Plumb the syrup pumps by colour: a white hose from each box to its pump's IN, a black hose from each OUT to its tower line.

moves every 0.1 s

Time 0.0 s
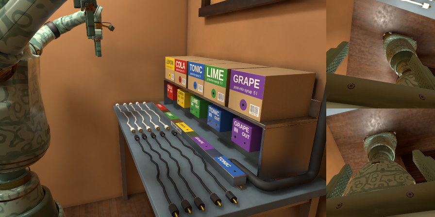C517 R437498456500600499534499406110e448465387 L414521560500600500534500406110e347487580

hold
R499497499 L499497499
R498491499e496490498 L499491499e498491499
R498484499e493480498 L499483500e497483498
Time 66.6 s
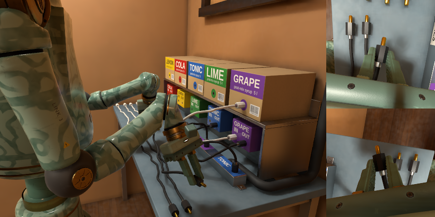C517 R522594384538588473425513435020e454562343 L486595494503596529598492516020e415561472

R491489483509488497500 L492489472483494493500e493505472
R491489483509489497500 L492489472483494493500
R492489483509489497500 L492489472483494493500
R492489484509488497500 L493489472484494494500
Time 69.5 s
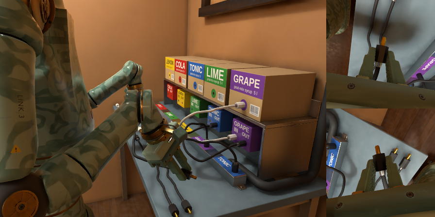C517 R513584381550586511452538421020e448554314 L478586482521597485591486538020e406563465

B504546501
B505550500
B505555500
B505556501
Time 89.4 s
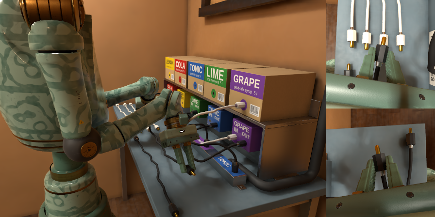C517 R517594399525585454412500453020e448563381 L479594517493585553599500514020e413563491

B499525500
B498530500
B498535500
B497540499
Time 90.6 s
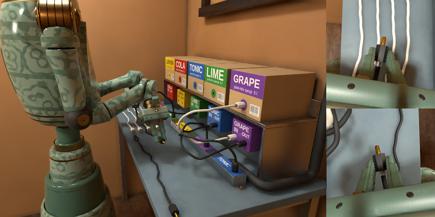C517 R496594454525585453412500453020e427563433 L458594572493585553599500514020e392563544

B497554500
B497553500
B497552500
B497549499
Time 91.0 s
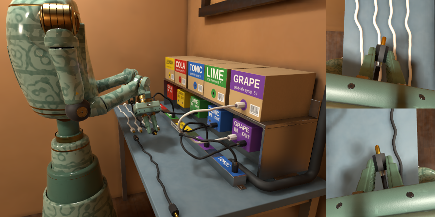C517 R489594473525585453412500453020e419563455 L451594591493585553599500514020e384563566

B497545499
B497541500
B498538500
B498534500
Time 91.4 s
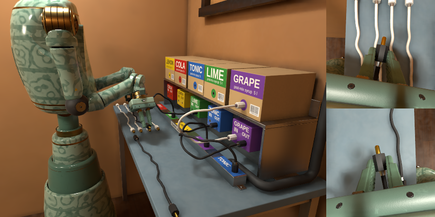C517 R481594491525585453412500453020e412563472 L443594610493585553599500514020e377563583

B498529500
B499523500
B499518500
B499512500
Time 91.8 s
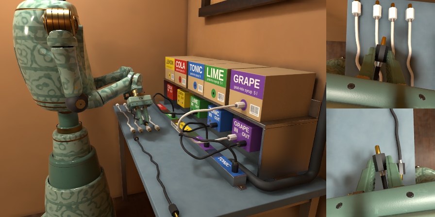C517 R478594500525585453412500453020e408563482 L440594619493585553599500514020e373563593

B499507500
hold
hold
hold
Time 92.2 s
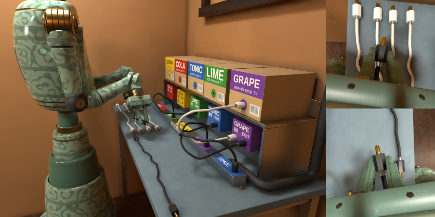C517 R477594501525585453412500453020e408563484 L439594619493585553599500514020e373563594

hold
hold
hold
hold
R502499498503501500500 L503498495499502499500
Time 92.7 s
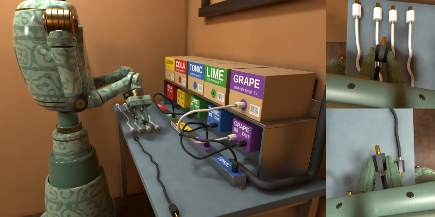C517 R477594501525585453412500453020e408563484 L439594619493585553599500514020e373563594

R505497496506501501500e499500502 L507496490498505497500e499500497
R508496493511502502500e499500505 L513494484497509495500e499500497
R510495491515504502500 L518493478496512493500
R512494490517504502500 L521492475495514492500
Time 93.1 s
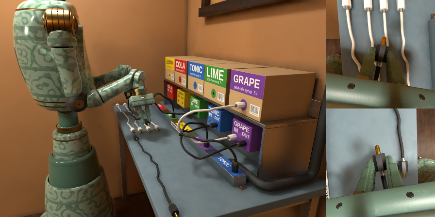C517 R481593498521592466410505457020e407563485 L445592613505587549600493502019e373563594

R513494490517504503500 L521491474495515492500
R514493489517504503500 L521490473495515492500
R514492489518504503500e514498507 L522491472494515492500e505499514
R514493489518504503500e517497508 L521491472494515492500e507498516
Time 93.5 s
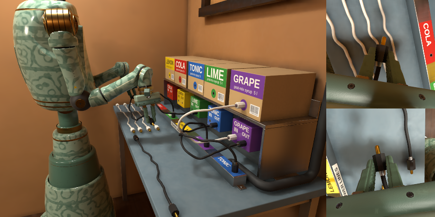C517 R487590494515598490407511464020e412563487 L454588601526588539596481481019e374563598

R514493489518504503500e519495511 L521490473495516492500e507498516
R513492490517505503500e521495509 L521490472494515492500e508497514
R513491491517505503500e523494507 L521490473494515492500
R514491489517504503500e527492509 L521490472495515492500
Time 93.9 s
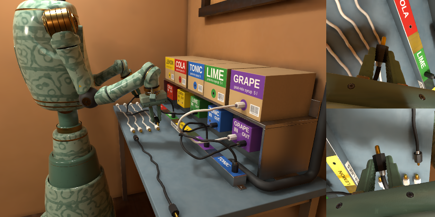C517 R493587489511598516405515474020e421560491 L463584589544587524586467461019e378562604

R514491490517504503500e529489509 L520490472495515492500
R515491490517504503500e526492493 L520490473494515492500
R515491491517505503500e518498466 L521490475494515492500
R518491494517506502500e513499460 L524491480494515492500
